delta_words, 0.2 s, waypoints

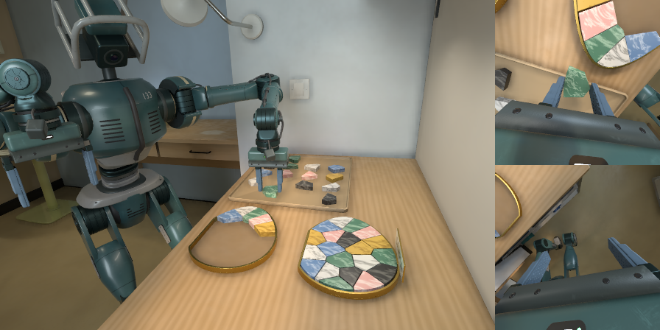R -381 215 523, 0 100 0, -71 0 -70, 110. L 41 374 809, 0 100 1, -97 -1 24, 48. Base. Camera 444, -2 35 94, 100 7 0

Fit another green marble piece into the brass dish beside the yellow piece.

R right 0 L left 20 near 140 ccw 1 close 4 B500501501
